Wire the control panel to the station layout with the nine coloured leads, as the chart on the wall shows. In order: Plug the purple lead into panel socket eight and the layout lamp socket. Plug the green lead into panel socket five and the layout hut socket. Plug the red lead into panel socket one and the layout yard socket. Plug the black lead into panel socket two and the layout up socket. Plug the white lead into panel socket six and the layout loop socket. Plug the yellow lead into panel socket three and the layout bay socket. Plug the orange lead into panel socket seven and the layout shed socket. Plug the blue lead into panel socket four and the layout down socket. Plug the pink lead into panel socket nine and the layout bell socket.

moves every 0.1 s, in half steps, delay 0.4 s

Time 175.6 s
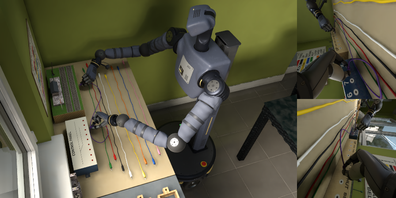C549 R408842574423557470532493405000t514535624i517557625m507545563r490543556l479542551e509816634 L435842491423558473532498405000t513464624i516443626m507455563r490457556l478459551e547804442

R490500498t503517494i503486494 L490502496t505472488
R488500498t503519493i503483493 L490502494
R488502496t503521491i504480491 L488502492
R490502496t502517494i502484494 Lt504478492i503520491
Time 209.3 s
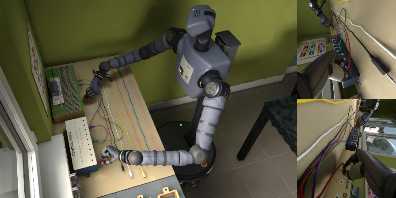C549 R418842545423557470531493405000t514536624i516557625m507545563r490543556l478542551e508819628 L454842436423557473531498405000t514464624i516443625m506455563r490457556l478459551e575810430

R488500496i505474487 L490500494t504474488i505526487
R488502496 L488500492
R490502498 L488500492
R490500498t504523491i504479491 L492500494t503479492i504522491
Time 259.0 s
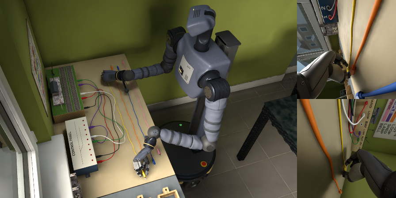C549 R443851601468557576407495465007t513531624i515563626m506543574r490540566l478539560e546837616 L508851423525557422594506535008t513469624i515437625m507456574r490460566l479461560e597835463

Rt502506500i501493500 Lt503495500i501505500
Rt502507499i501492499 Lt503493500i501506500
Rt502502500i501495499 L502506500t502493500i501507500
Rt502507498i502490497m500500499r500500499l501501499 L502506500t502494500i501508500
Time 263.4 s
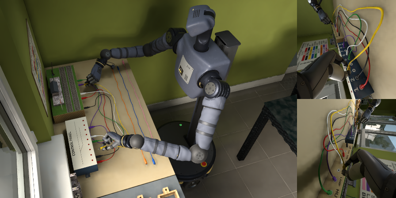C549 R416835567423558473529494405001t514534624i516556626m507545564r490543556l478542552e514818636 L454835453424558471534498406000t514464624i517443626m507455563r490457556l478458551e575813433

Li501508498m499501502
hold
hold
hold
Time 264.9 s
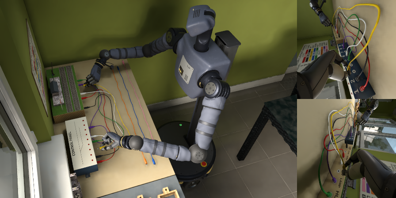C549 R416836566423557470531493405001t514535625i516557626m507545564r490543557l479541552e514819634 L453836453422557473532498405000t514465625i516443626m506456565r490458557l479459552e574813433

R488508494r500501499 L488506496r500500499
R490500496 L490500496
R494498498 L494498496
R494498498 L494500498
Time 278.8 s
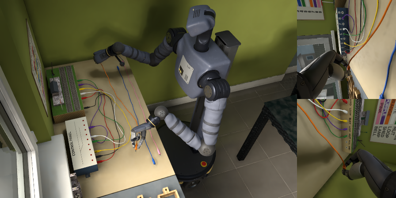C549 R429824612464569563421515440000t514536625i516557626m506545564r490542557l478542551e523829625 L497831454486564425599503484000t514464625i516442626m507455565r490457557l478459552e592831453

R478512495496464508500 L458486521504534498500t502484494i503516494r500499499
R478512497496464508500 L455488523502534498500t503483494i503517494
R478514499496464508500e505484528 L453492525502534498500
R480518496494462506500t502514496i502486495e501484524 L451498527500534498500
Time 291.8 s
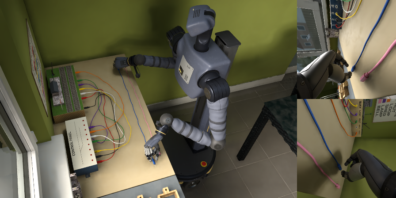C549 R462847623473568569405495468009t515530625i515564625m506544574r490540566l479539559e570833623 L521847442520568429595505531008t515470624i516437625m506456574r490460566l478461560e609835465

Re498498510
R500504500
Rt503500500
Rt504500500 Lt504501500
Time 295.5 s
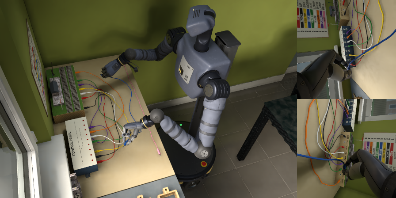C549 R443823575433569528461499408000t514536624i516558625m507545563r490543556l478542551e531826635 L483823454464569437586500450000t514464624i516443626m507455563r490457556l478458551e585827447

R471526439496464510500 L448526509494538506500
R471528439496462510500 L448528509494536506500
R471528439494462510500e464484491 L448528509494536508500
R469528445494466510500 L448528509494536508500
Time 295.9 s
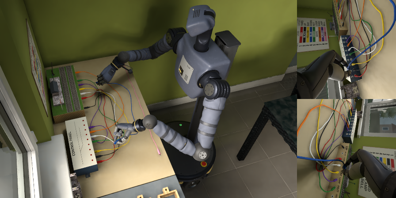C549 R435827559425566505491497400000t514536624i516558625m507545563r490543556l478542551e520822636 L469827457445566449567499426000t514464624i516443626m507455563r490457556l478458551e580821439

R475524451494470508500 L456526505496532508500
R479520460496476506500 L464520503498526506500
R485512472496484504500 L478514503498516504500
R492506482496490502500t501513496i502488496 L488508502500510504500t502489497i502510497l500500499
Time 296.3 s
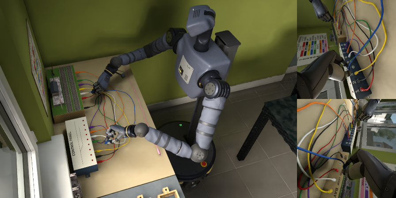C549 R429832545422560483518495402000t514536624i516557625m507545563r490543556l478542551e512819633 L457832460429561463545498410000t514464624i516443626m507455563r490457556l478458551e574815435

Rt501511496i502489496r499500499 L496504502t501493498i501506498
R500500500t501507498i501494498 Lm500500501l501500500
Rr499500500 L500500502i501507498r500500501l501500501
Rm500500501r500500501
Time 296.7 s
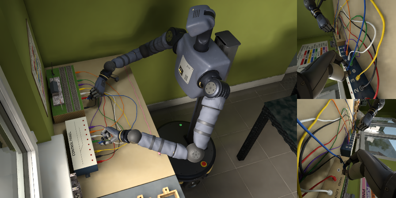C549 R425835538423558472530493405000t514536624i516558625m507545563r490543556l478542551e508817631 L451835461423558472533498406000t514464624i516443626m507455563r490457556l478458551e571812433

R500500500t501507498l501499501
hold
R500502500t501509497i501491497 L500502500t501491497i501510497m500500501
R498514498t502511496i502489496 L498514500t502489497i502512496m500501500
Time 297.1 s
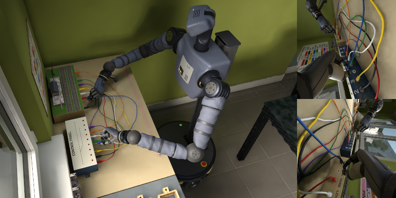C549 R425835538424557470531493405001t513536624i516558626m507545563r489543556l478542551e507817631 L451835461423557474531499405001t514464624i516442626m507455564r490457557l478458551e570812433

R494526496m500500499r500500499l500501499 L494526498m500500499r499500499
R490530496 L490532496t502489496
R486528496t501511497 L486528494l500500499
R486518494 L486516494r500500499
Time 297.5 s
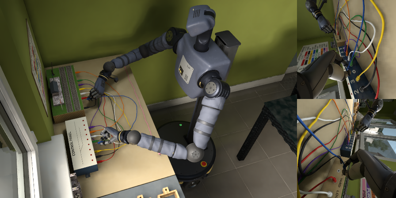C549 R425836538423557470531493405000t513536624i516558625m507545564r490543557l479541552e507817631 L451836461422557473531499405000t514464624i516442626m507455564r490457557l478458552e570812433

R488508494 L488506496
R490500496 L490500496
R492498498 L492498498
R494498500 L494498498
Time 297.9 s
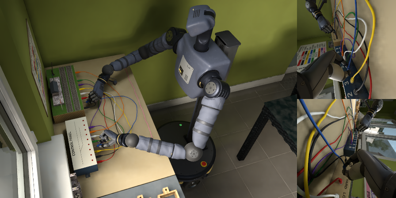C549 R423842537424557470531493405000t514536624i516557625m507545563r490543556l478542551e507818629 L448842460423558474531499405000t514464624i516443626m507455563r489457556l478458551e569813435

R496500498 L496500498
R496500496 L498500496
Rt502514495i501488495 Lt502487496i502514495
Rt502517494i502485494 Lt502484495i502516494
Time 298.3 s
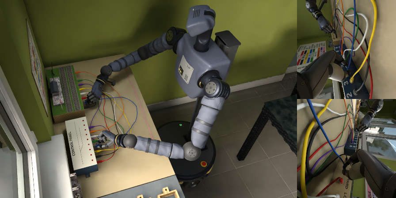C549 R421842536424557470531493405000t513536624i516557625m507545563r490543556l478542551e505818627 L446842460423558474531499405000t514464624i516443626m507455563r490457556l478458551e567813436

Rt503519493i503483493 Lt502482493i502519492
Rt503523491i504478491 Lt503477490i504524489
R494500498t504527488i505475488 L494500496t504473488i506527487
R492500498t504528488i505474488 L492500496
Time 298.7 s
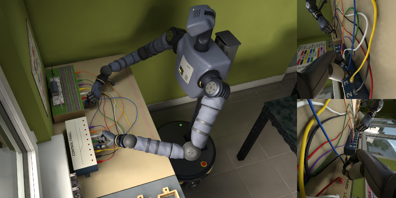C549 R420842536424557470531493405000t514536624i516557625m507545563r490543556l478542551e505818626 L446842459423557474531499405000t514464624i517443626m507455563r490457556l478458551e567813436

R490500496 L490500496i505528486
R488502496 L490502494
R486502498 L488502492
Rt503521491i504480491 Lt503480492i503521491
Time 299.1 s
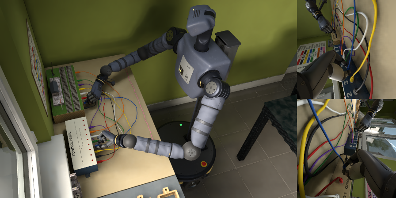C549 R420842536424557470531493405000t514537624i516557625m507545563r490543556l478542551e505818626 L446842459423558474531499405000t514463624i516443626m507455563r490457556l478458551e566813436

R496500500t500507498i501493498 L498500498t501493498i500507498
R500502500t500499500i500501500 L500502502t500501500i500499500
R502502500t500498500i500502500 L500502502t500502500i500498500
Rt500497500i499503500 Lt500503500i500497500
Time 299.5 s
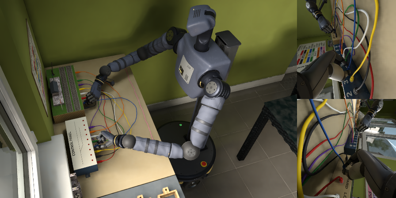C549 R419842536424557470531493405000t514537624i516557625m507545563r490543556l478542551e504818625 L445842459423558474531499405000t514463624i517443626m507455563r490457556l478458551e565812436

Rt500497500i499503500 L500502500t500504500i500497500
R502502502t502505499i501497499m499499511r500498510l501497508 L502504500t502497500i500502499m499501511r500503510l501503509
Rt502513496i502488496m500499509r500498508l501497507
Rt501503500i500497500m500499509r500499508l500498507 Li499502500
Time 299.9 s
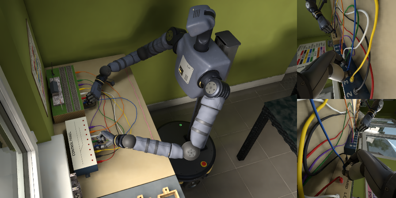C549 R419842536423557470531493405003t514534624i516559625m507545563r490543556l478542551e505818626 L445842459423557473531499405002t513465624i516441626m507455563r490457556l478458551e566812436

Rt501505499i500495499m500500503r500500502l500500502 Li500505498
Rt502515495i502485494m500500499r500500499l500501499 Lt502487495i503516494m500500498r500499498l500499499
Rt504526489i505476488m500500497r500500497l501501497 Lt503477491i505525489m501500497r500500497l501500497
Rt504526488i505475488m500500497r500500497 Lt503474488i505526488r500500497l501500497
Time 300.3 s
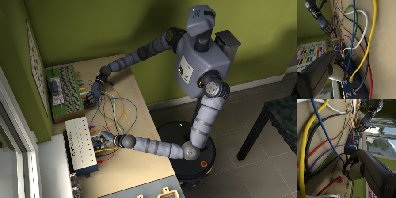C549 R420843536423557470531493405000t514536624i516559625m506544572r490541564l479539558e505818626 L445843459423557473532499405001t514465624i516440626m506456573r490460565l479462559e566813436

R500500500t504526488i505475488m500500497r500500497l501501498 Lm500500497r500500497l501499497
Rm500500497r500500497l500500498 Lt504474489m500500497r500500497l501499497
Rm500500497l500500498 Lm500500497r500500497
Rm500500497r500500497l500500498 Lm500500497r500499497l500500498
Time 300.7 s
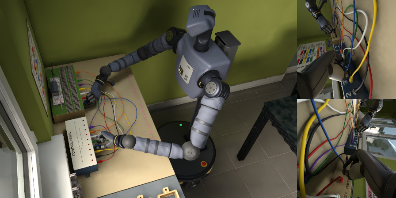C549 R420843536423557470531493405000t514537624i516557625m507544571r490541563l479540557e505818626 L445843459423557474531499405000t514464624i516443625m506456572r490460563l479461557e566813436

R500500498t505530486i506471485m500500497l500501498 Lt505471486i506530485m500500497r500499497l500500498
R498500498t506533483i507468482m500500497r500501497l500501498 L498500498t505467483i507533481m500500497
R494500500m500500497l500501498 L496500496t505466482i507534480m500500497r500499498l500499498
R490500498i507467482l500501498 L492500494t506466482m500500497
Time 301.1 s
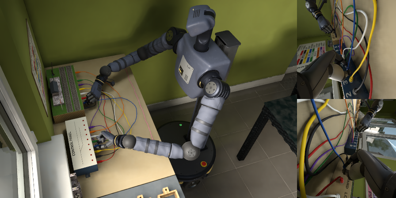C549 R420843536424557470531493405000t514538624i516558625m507544568r490541560l479540554e505818626 L445843459423557474531499405000t514463624i516443625m507456568r490460560l479460554e566813436

R488500496t505533483m500501498r500501499 L490500494m500499498
R484502498 L486500492r500499499l500499499
R480504500 L484502488
R478504499 L484502488
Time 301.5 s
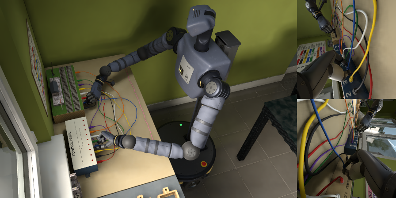C549 R419843536424557470531493405000t515538623i516557625m507544564r490541557l478541552e505818626 L445843459423558474531499405000t514463623i516443625m507456564r490459557l479460552e566813436

R478504497 L482500488
R476504497
R476504499 L482500486
R476504497 L480500486
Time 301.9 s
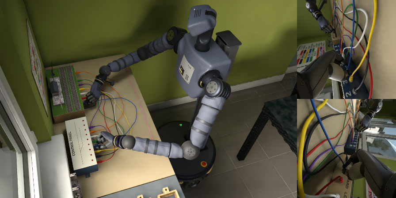C549 R419842536424557470532493405000t516538623i516557625m507545563r490542556l478542551e504817625 L444843459423558474531499405000t514462623i517443625m507455563r490458556l478458551e564812437

L480500488
L480502488
R478504497
hold
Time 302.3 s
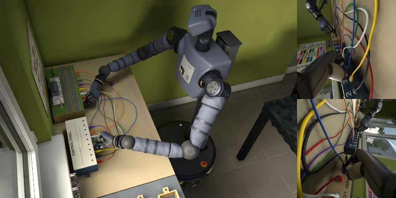C549 R419842536424558470532493406000t517538623i516557625m507545563r490542556l478542551e503817624 L444842458423558474531499405000t515462623i517443625m507455563r490458556l478458551e564812437

R478506497
hold
R482506500
R484506502
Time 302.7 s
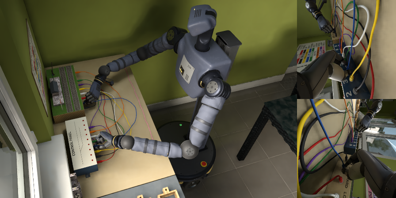C549 R418842535424558470532493406000t517538623i516557625m507545563r490542556l478542551e503817624 L443842458423558474531499405000t515462623i517443625m507455563r490458556l478458551e563812437

R482508500
R482508496
R480508498 L486502490
R478510501
R476510499
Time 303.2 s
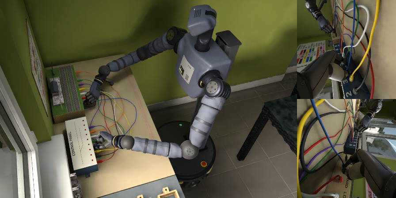C549 R418842536424557470532493406000t517538623i516557625m507545563r490542556l478542551e503817624 L443842458423558474531499405000t515462623i517442625m507455563r490458556l478458551e563812437

hold
R476508499
R476506501
hold
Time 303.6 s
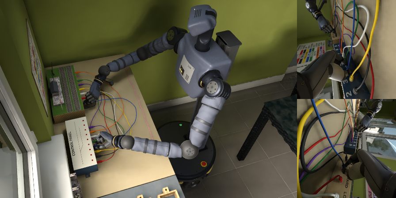C549 R418842536424557470532492406000t517538623i516557625m507545563r490542556l478542551e503817624 L443842458423558474531499405000t515462623i517442625m507455563r490458556l478458551e563812437

hold
R488506500
R500508502
R506508502
R510508502
R508514504t506523488i506473484r499501499
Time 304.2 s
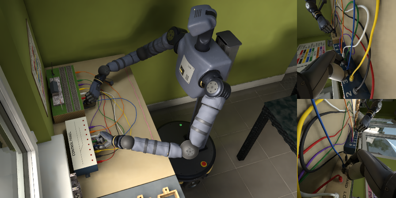C549 R418842535424557470532492406000t518539623i516557625m507545563r490542556l478542551e503817624 L443842458423558474531499405000t515462623i517443625m507455563r490458556l478458551e563812437

Rt507517492i505477488r499501500
Rt504494505i499505502m499499512r500498510l501497509
Rt504495505
Rt504487504i499506501m500500506r500499505l500499504
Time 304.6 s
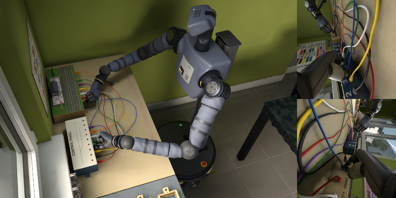C549 R419841535423556470531492405000t511548620i517553624m507545563r490542556l478542551e504817625 L443843458423558474531499405000t515462623i517442625m507455563r490458556l478458551e563812437

R496510500t505483502i499506500m500500502r500500502l500500502
Rt506481501
Ri500503500
R498502496t500498500i500501500 L488500490
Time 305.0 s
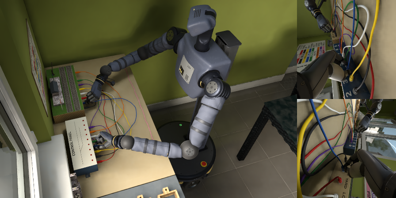C549 R420841536423557470531492405000t511546623i516557626m506543572r490540564l479539558e505818626 L443843458423558474531499405000t515462623i517443625m507455563r490458556l478458551e563812437

Rt499503500
hold
hold
hold
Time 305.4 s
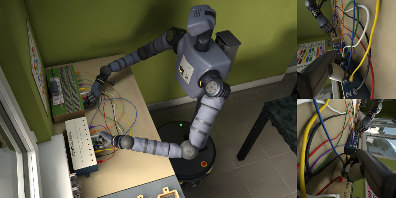C549 R420842536423557470531493405011t516527624i515562625m506544574r490540566l479539560e505818626 L443843458423558474531499405000t515462623i517443625m507455563r490458556l478458551e563812437

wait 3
R498504500t499504500i500496500
Rt499505500i500495500
Rt500505500i501495500
Rt500505500i500498500
R496504500t500501500 L486500490t504467484i506535480r499499500
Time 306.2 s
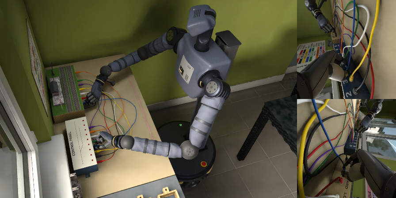C549 R420842536423557470531493405008t515530624i516562625m506543574r490540566l479539560e505818626 L443843458423558474531499405000t515462623i517442625m507455563r490458556l478458551e563812437

Rt501510496i502488496m500500499r500500499l500500499
Rt502520492i504478491m500500497r500500497l501500497
Rt504527488i506471486
Rm500500497r500500497l501501497
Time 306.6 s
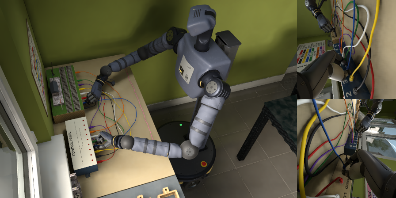C549 R420842536423557470531493405001t515535625i516559626m506543574r490540566l479539560e505818626 L443843458423558474531499405000t515462623i517443625m507455563r490457556l478458551e563812437

Rm500500497r500500497l501501497
Rm500500497
Rm500500497r500500497l500500498
hold
Rt503520492i504479491m500500498l500500498
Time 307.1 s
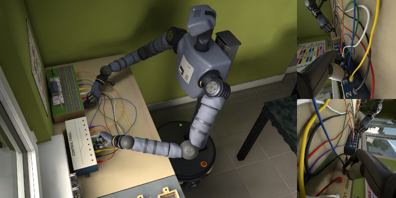C549 R420842536423557470531493405000t515537624i516557625m506544571r490540562l479539556e505818626 L443843458423558474531499405000t515462623i517443625m507455563r490457556l478458551e563812437

R500502500t501507498i501493498m500500501r500500501l501500500
R502500500t500499500i500501500l501500501
Rt500498500i500502500 Lt505466482
Rt501497500i500503500l500500501
R496506498t501496500i500503500
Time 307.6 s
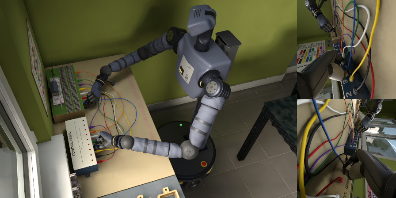C549 R420842536423557470531493405000t515537624i516557626m506544567r490540559l479540553e505818626 L443843458423558474531499405000t515462623i517443625m507455563r490457556l478458551e563812437

R492510498t500497500
R492508496t500505500i500494500m500500506r500500506l500499505
Rt500505500i500494500
Ri501493499l500500504
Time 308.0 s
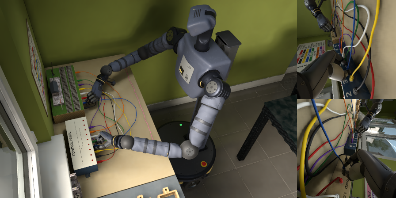C549 R421842536423557470531493405003t515534624i516560626m506544569r490540560l479540554e505818626 L443843458423558474531499405000t515462623i517443625m507455563r490457556l478458551e563812437

Rt501505498i502492497m500500501
Rt502515494i503482493m500500497r500500498l500501498
Rt503525489i505474487r500500497l501500497
Rt503527488i505472486m500500497l501500497
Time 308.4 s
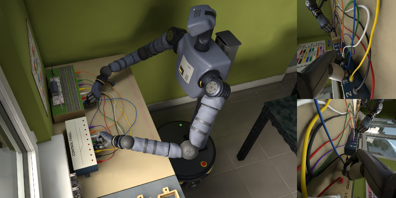C549 R420843536423557470531493405002t515535625i516558627m506544574r490540566l479539559e505818626 L443843458423558474531499405000t515462623i517443625m507455563r490457556l478458551e563812437

R498502500m500500497r500500497l501500498
Rm500500497r500500497l500500498
Rt503519493i503479491m500500497r500500497l500500498
Rt504521492i504477490m500500497r500500497l500500498
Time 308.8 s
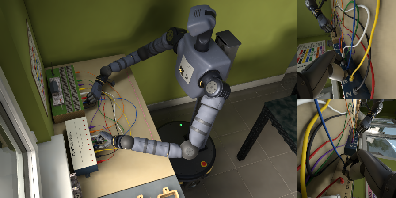C549 R420843536423557470531493405000t514536624i516557625m506544572r490540564l479539557e505818626 L443843458423558474531499405000t515462623i517443625m507455563r490457556l478458551e563812437

R496502500t503518493i501480491m500500497r500500497l500501498
R494498498t504517494i500481492m500500497l500501498
R490496498t504515495i499482493m500500497r500501498l500501498
R488498496t504516494i495482492
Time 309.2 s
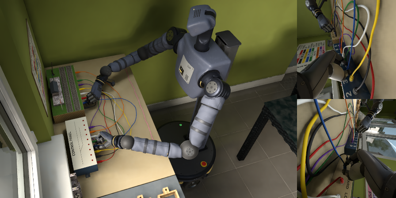C549 R420843536423557470531493405000t514537624i520556626m506544568r491540561l479539555e505818626 L443843458423558474531499405000t515462623i517443625m507455563r490457556l478458551e563812437

R484498494t506520492i499477489m500501498r499501499l500501499
R478496497500500502500t506524490i502474487r499501499l500501499
R478498497t506527488i501471484 L488500490
R476498497t507530485i505468482r500501499
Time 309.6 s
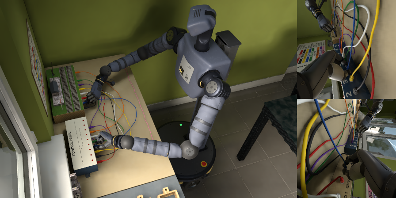C549 R420843536424558470531493405000t514538623i519556626m506544564r491541558l479541552e504818626 L443843458423558474531499405000t515462623i517443625m507455563r490457556l478458551e563812437

R476496499t506534482i506466480r500502499
R480486500t500528485
Rt499527485i507470481
R482484500t494492503i499501502m500498512r500497510l501497509 L486500490
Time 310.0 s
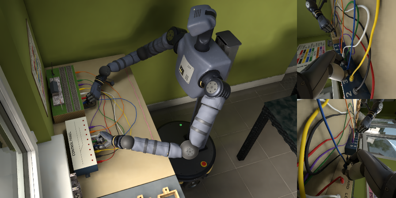C549 R419843536424558470532493406000t518539623i517554625m506545563r490542557l478542551e504817625 L443842458423558474531499405000t515462623i517442625m507455563r490457556l478458551e563812437

Ri500500502
Rt495497502i500497500
R488490500t499516494i503482492m500501500r500500501l500501500
Rt503532485i505469483m500500497r500500497l500500497
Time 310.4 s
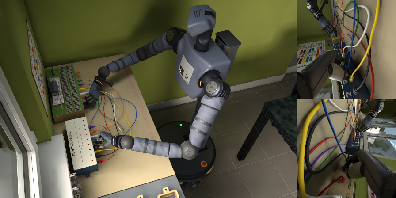C549 R418844535425558470532493406000t521544622i517551624m506545563r490543556l478541551e503817624 L443843458423558474531499405000t515462623i517442625m507455563r490457556l478458551e563812437

Rt505538479i508463477l501500497
R494492502i507465478m500500497r500500497l501501497
R496488504i507464478m500500497r500500497l501501497
R496480504t500529484i507468480m500500497 L488500490
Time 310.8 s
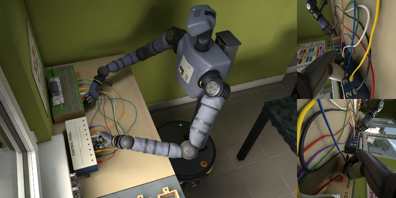C549 R417843535424558470532493405000t517538624i517555626m506543573r490540565l479539559e502817623 L443843458423558474531499405000t515462623i517442625m507455563r490457556l478458551e563812437

R494480500m500500497r500500497l500500498
R492480500i507467479m500500497l500500498
R490482502t498528484i507466479m500500497r500501497
Rm500500497l500501498
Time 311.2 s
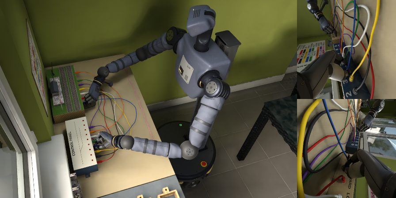C549 R417844535424558470532493406000t522546622i517552625m506543569r490540561l479540555e503817623 L443843458423558474531499405000t515462623i517443625m507455563r490457556l478458551e564812437

R490484498m500501498
Rm500501498r500501499
R488482502l500501499
Rm500501499r499502499 L488500490
hold
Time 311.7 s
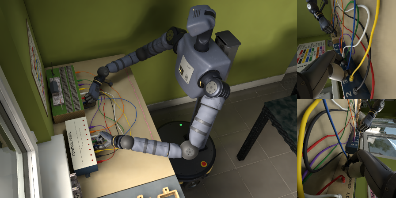C549 R417844535424558470532494406000t523546622i517552625m507544564r490541557l479541552e502817623 L443843458423558474531499405000t515462623i517443625m507455563r490457556l478458551e563812437

hold
R498494500t498515493i503481491
R508504498t500499500i500499500r501499500
R508506496t500499500i500501500
Rt500498500i500502500
Rt498494500i499506499m500500502r500499502l500499501
